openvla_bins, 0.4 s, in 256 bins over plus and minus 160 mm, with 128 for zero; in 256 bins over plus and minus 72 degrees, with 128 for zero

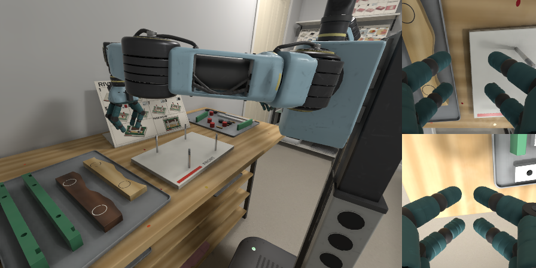R 397 -151 1059, -3 92 39, -65 -32 69, 10, tips 19 -14 129, 19 12 128, -19 12 128, -19 -12 128. L -252 -31 616, -2 92 39, 66 -28 70, 35, tips 19 26 131, 19 -25 131, -19 -25 131, -19 25 131. Base. Camera 376, 4 -92 -39

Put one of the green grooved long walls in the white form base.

128 128 128 128 128 128 57 128 128 128 128 128 128 128 128 128 128 128 128 81 157 111 128 130 128 83 128 128 128 128 128 128 128 128 128 128 128 128 128 128 128
